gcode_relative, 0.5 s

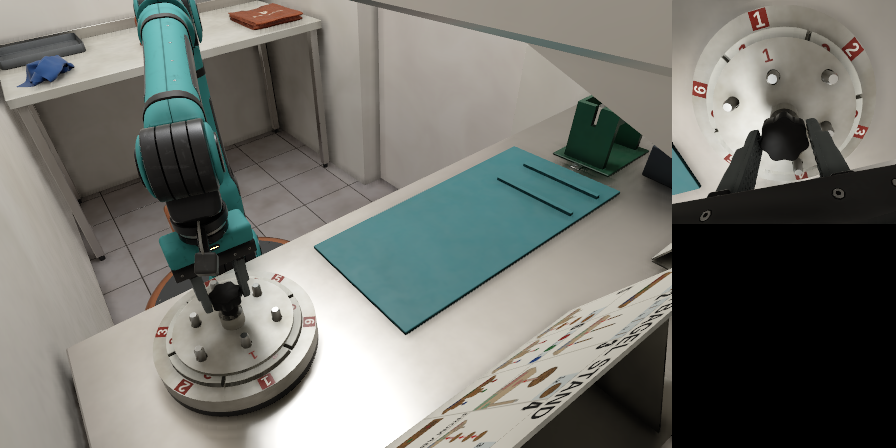R 506 -182 112, 0 0 -100, -15 -99 0, 46. Camera 982 -316 583, -64 46 -61, 63 77 -7

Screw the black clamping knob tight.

G91 G1 X0.4 Y-0.3 Z0.5 A0.0 B0.1 C4.8 S60.0
